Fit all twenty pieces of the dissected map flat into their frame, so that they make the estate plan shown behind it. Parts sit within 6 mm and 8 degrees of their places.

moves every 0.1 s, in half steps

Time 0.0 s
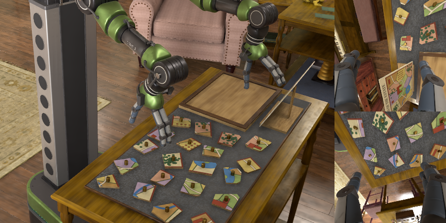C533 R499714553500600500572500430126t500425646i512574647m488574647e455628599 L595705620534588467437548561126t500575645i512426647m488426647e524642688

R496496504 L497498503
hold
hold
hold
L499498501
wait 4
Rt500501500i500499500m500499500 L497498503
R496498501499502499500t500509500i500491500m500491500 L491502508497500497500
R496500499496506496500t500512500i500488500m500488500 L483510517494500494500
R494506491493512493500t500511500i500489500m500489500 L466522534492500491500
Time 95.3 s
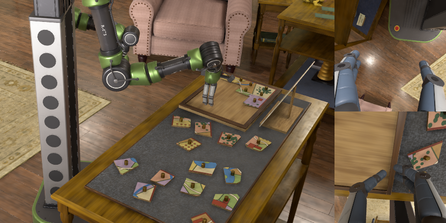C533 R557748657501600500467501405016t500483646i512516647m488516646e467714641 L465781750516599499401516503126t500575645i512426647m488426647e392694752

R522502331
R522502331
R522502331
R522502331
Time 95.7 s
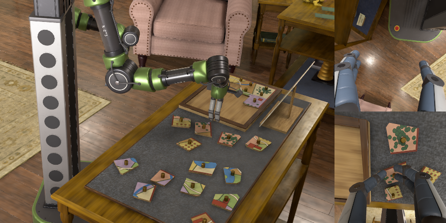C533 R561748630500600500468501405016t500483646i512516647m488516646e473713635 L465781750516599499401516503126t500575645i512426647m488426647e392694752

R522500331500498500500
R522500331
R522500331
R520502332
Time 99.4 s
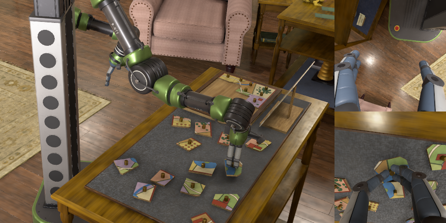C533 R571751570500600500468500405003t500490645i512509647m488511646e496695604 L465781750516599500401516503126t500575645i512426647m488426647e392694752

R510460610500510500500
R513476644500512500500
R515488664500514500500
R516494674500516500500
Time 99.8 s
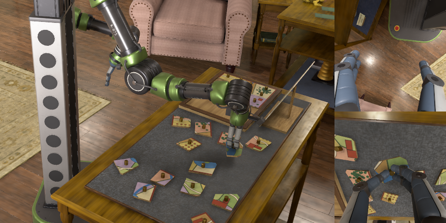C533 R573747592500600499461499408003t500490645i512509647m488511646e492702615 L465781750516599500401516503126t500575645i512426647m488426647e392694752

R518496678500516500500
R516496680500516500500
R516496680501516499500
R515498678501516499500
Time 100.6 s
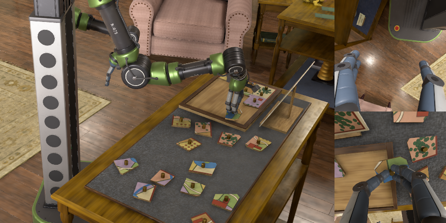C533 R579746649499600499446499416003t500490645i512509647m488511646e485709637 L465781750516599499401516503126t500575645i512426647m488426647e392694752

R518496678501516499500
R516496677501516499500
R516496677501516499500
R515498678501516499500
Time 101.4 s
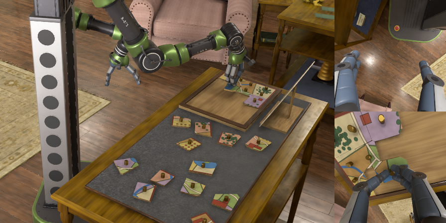C533 R585747705499600499432499427003t500490645i512509647m488511646e493703658 L465781750516599499401516503126t500575645i512426647m488426647e392694752

R507528608501510499500
R504530567
R501526533
R500516511
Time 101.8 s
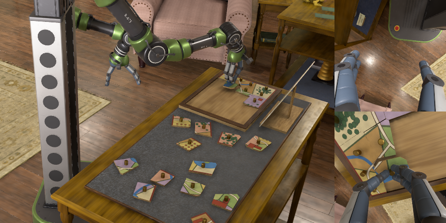C533 R586752716500600499430499429003t500490645i512509647m488511646e496700664 L465781750516599499401516503126t500575645i512426647m488426647e392694752

hold
hold
hold
hold
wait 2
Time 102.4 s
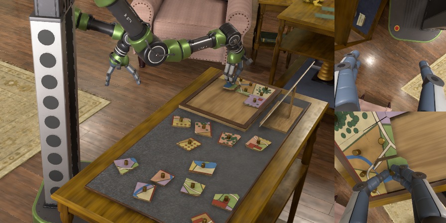C533 R586753716500600500430500429003t500490645i512509647m488511646e496700664 L465781750516599499401516503126t500575645i512426647m488426647e392694752

hold
R497498494
hold
hold
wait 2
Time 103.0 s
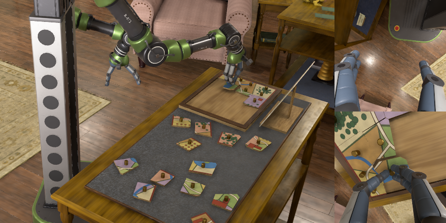C533 R585753716500600500430500429003t500490645i512509647m488511646e496700664 L465781750516599499401516503126t500575645i512426647m488426647e392694752

R499500499
R500504500500502500500
R499510499
R500514500
R504514501
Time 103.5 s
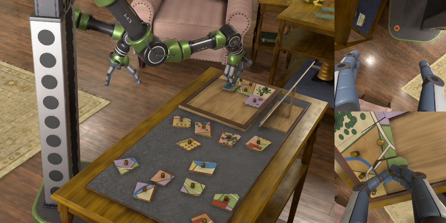C533 R586754716500600500429499429003t500490645i512509647m488511646e496700664 L465781750516599499401516503126t500575645i512426647m488426647e392694752

R510512504
R508508503
R504508501i500499499
Rt500499500i500501499m500501500
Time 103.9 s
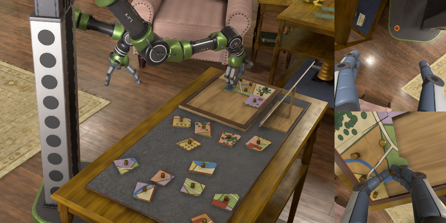C533 R587756716500600500429499430003t500490645i512509647m488511646e498698665 L465781750516599499401516503126t500575645i512426647m488426647e392694752

Rt500496500i500504500m500503500
Rt500494500i500506500m500504500
Rt500495500m500504500
hold
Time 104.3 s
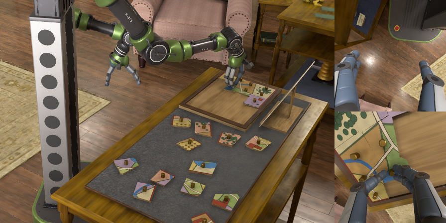C533 R587757716500600500429500430012t500485645i512514646m488514646e498698665 L465781750516599499401516503126t500575645i512426647m488426647e392694752

R499496499
R497482500
R497466497
R496454484
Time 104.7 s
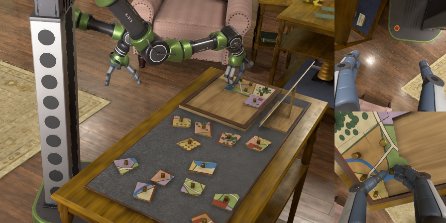C533 R587755717500600500429500430015t500484645i512516646m488516646e498699665 L465781750516599499401516503126t500575645i512426647m488426647e392694752

R493452465
R488460428
R483472391
R478484357500498500500
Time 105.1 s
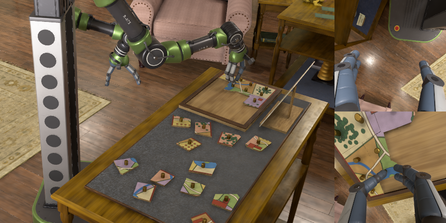C533 R586748708500600500429500430015t500484645i512516646m488516646e495702660 L465781750516599499401516503126t500575645i512426647m488426647e392694752

R475494337
R472498329
R472500326
R472500326
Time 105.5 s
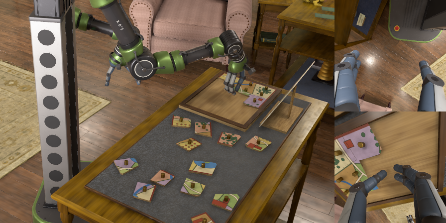C533 R582747681500600500430500429015t500484645i512516646m488516646e487707649 L465781750516599499401516503126t500575645i512426647m488426647e392694752

R472502326499498501500
R474502324
R474502324
R474500324
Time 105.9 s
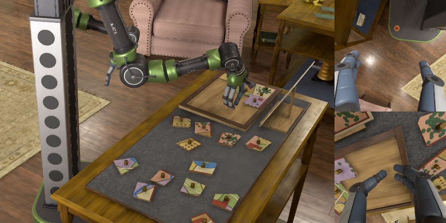C533 R579748653500600500430500428015t500484645i512516646m488516646e482710640 L465781750516599499401516503126t500575645i512426647m488426647e392694752

R472500326
R472500326500498500500
R472502326
R472500326
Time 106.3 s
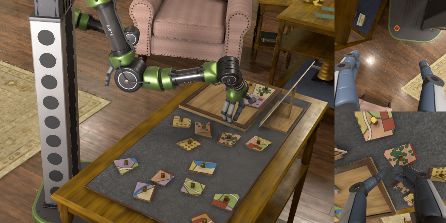C533 R575748625500600501431500428015t500484645i512516646m488516646e481710632 L465781750516599499401516503126t500575645i512426647m488426647e392694752

R472500326
R472500326497498500500
R472500326
R472500326
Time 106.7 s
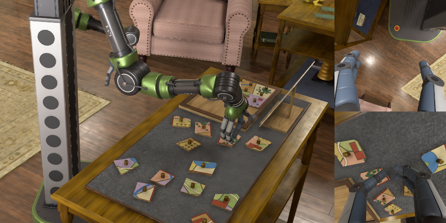C533 R571749597500600500431500427015t500484645i512516646m488516646e483708623 L465781750516599499401516503126t500575645i512426647m488426647e392694752

R472500326
R472500326
R472500326500498500500
R474502327
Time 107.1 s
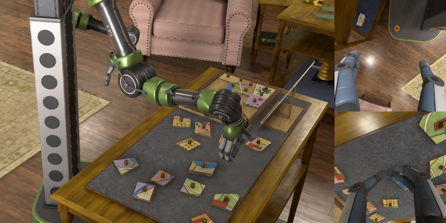C533 R567749569500600500432500427015t500484645i512516646m488516646e488702609 L465781750516599499401516503126t500575645i512426647m488426647e392694752

R474506330
R475514343
R476518361
R481520401
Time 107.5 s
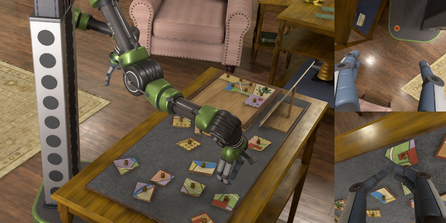C533 R564751543500600501432501426015t500484645i512516646m488516646e493691593 L465781750516599499401516503126t500575645i512426647m488426647e392694752

R488516436
R493510470
hold
hold
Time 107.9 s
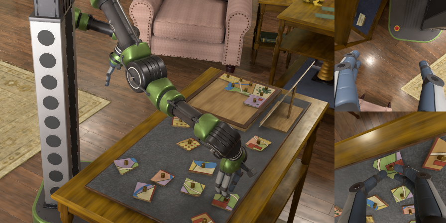C533 R562754535500600501432500427015t500484645i512516646m488516646e495685587 L465781750516599499401516503126t500575645i512426647m488426647e392694752

hold
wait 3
R499498504
hold
hold
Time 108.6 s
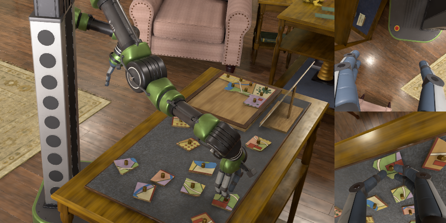C533 R562754535500600500432500427015t500484645i512516646m488516646e495685587 L465781750516599500401516503126t500575645i512426647m488426647e392694752

R499496504
hold
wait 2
R497514503
R497526503t500503500i500496500m500496500
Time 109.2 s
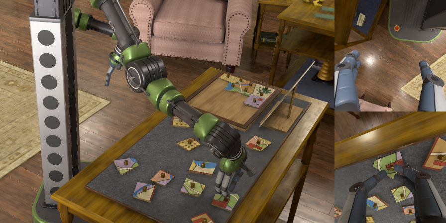C533 R562754535500600500432500427015t500484645i512516646m488516646e495685587 L465781750516599500401516503126t500575645i512426647m488426647e392694752

R499532501t500504500
R499526501i500495500m500495500
R499516501t500504500i500495500m500495500
Rt500504500i500495500m500495500
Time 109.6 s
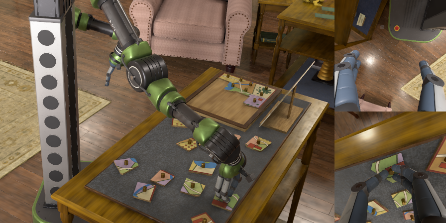C533 R562759535500600500432500427006t500488645i512511647m488511647e495684586 L465781750516599500401516503126t500575645i512426647m488426647e392694752

Rt500504500i500495500m500495500
Rt500501499i500499499m500499499
hold
R499496501
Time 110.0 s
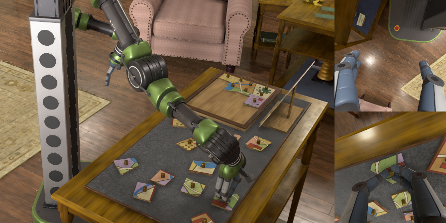C533 R562759535500600500432500427004t500489645i512510646m488509646e495684586 L465781750516599500401516503126t500575645i512426647m488426647e392694752

R499476501
R499456504499498501500
R500440517499494499500
R504434535499490499500
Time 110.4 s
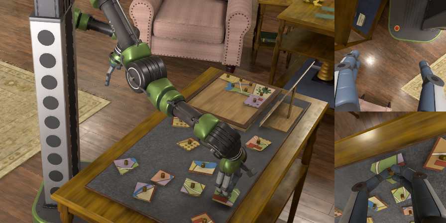C533 R562753536500600500433500425004t500489645i512510646m488510646e495685587 L465781750516599500401516503126t500575645i512426647m488426647e392694752

R511444574500482500500
R517460609500474500500
R522478643500464500500
R527488662499458499500
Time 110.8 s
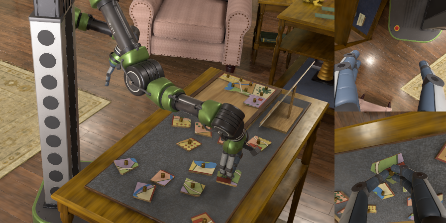C533 R565747553501600499445500416004t500489645i512510646m488510646e493693597 L465781750516599500401516503126t500575645i512426647m488426647e392694752

R528492671499456499500
R528494674499456499500
R526494676499456496500
R526494676497456494500
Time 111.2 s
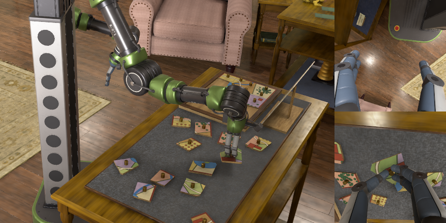C533 R570746581502600498467499406004t500489645i512510646m488510646e492700610 L465781750516599500401516503126t500575645i512426647m488426647e392694752

R526494676499454493500
R526492676497454491500
R526494676497454491500
R526494676499456490500
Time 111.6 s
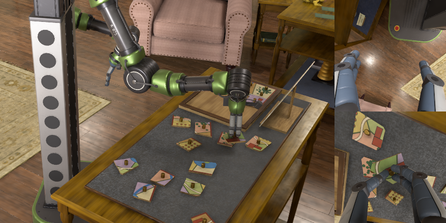C533 R575746609507600497492498400004t500489645i512510646m488510646e490705622 L465781750516599500401516503126t500575645i512426647m488426647e392694752

R528494674499456493500
R528494674501456496500
R528496674501454499500
R528498674503454500500
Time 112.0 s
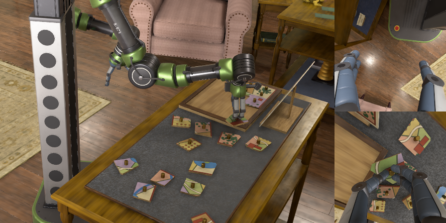C533 R579745636510600499516497401004t500489645i512510646m488510646e492705632 L465781750516599499401516503126t500575645i512426647m488426647e392694752

R528498674501454501500
R528498674500456506500
R528500674499456507500
R529502673498456510500
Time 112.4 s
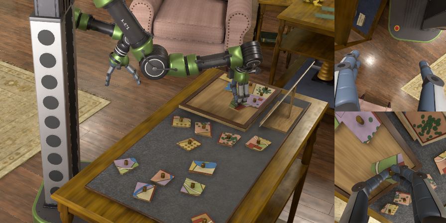C533 R584745664507600500540498408004t500489645i512510646m488510646e500701642 L465781750516599499401516503126t500575645i512426647m488426647e392694752

R529506670498456510500
R527512662498458510500
R521522636499464507500
R516530605500472506500
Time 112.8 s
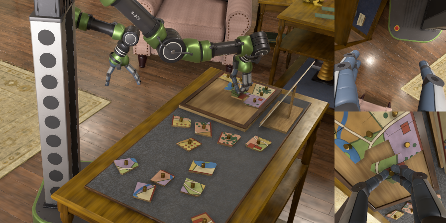C533 R588748689501600500560499420004t500489645i512510646m488510646e513690654 L465781750516599499401516503126t500575645i512426647m488426647e392694752

R508530565500484503500
R504526533
R498516510
R499508501
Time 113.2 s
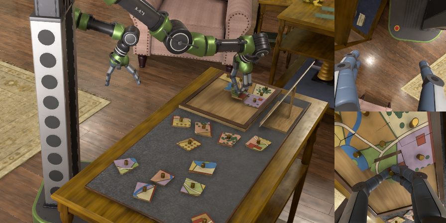C533 R589752695500600500564500423004t500489645i512510646m488510646e518683659 L465781750516599499401516503126t500575645i512426647m488426647e392694752

hold
hold
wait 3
R497498497
R497500494
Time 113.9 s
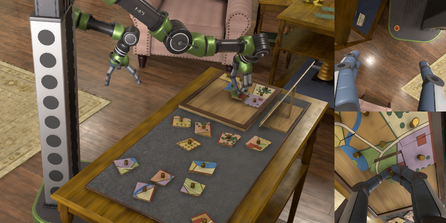C533 R589753695500600500564500423004t500489645i512510646m488510646e518683659 L465781750516599499401516503126t500575645i512426647m488426647e392694752

hold
hold
R499498499
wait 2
R499500499
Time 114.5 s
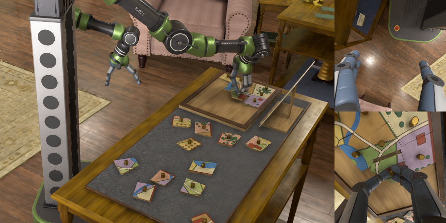C533 R589753695500600500564500423004t500489645i512510646m488510646e518683659 L465781750516599499401516503126t500575645i512426647m488426647e392694752

R499504499
R499510499
R500514500
R503514503
